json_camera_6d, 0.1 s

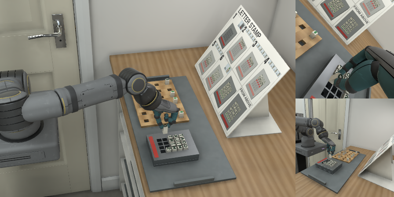R 55 81 1217, -3 78 63, 98 -10 17, 3, tips 13 27 104, 14 48 105, 6 38 53. Base. Camera 913, 3 -78 -63
{"arm": {"position": [0.055, 0.081, 1.217], "rotation": [-0.195, -0.623, 0.758, 0.980, -0.102, 0.169], "gripper": 0.003, "thumb": [0.013, 0.027, 0.104], "index": [0.014, 0.048, 0.105], "middle": [0.006, 0.038, 0.053]}, "base": [0.000, 0.000, 0.000]}

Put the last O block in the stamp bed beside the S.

{"arm": {"position": [0.061, 0.108, 1.190], "rotation": [-0.188, -0.618, 0.763, 0.982, -0.093, 0.167], "gripper": 0.000, "thumb": [0.014, 0.039, 0.101], "index": [0.015, 0.037, 0.101], "middle": [0.005, 0.037, 0.054]}, "base": [0.000, 0.000, 0.000]}
